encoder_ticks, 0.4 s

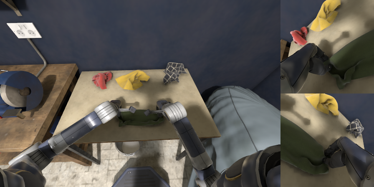R joints 59 12 -80 115 -3 -83 24, 436 -134 816, 0 0 -100, 100 1 0, 2, tips 15 36 125, 22 52 126, 4 52 126, -13 47 122, -28 49 109. L joints 47 43 -94 111 12 -83 59, 452 102 816, 0 0 -100, -100 -1 0, 0, tips 14 -36 124, 20 -51 126, 4 -48 126, -12 -47 122, -28 -90 109. Torso joints 545. Base. Head -3 50. Camera 108 -4 1402, 64 -3 -77, -5 -100 0
2723,2184,1133,3362,2019,1101,2317,2,15,36,125,22,52,126,4,52,126,-13,47,122,-28,49,109,2585,2532,981,3306,2187,1102,2714,0,14,-36,124,20,-51,126,4,-48,126,-12,-47,122,-28,-90,109,545,0,0,2048,2013,2616

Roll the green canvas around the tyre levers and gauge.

2701,2201,1149,3367,2030,1087,2329,0,19,71,108,19,33,117,5,41,121,-13,48,122,-28,50,109,2582,2534,986,3313,2190,1092,2713,0,19,-69,108,19,-31,117,5,-37,120,-12,-47,122,-28,-87,110,544,0,0,2048,2012,2616
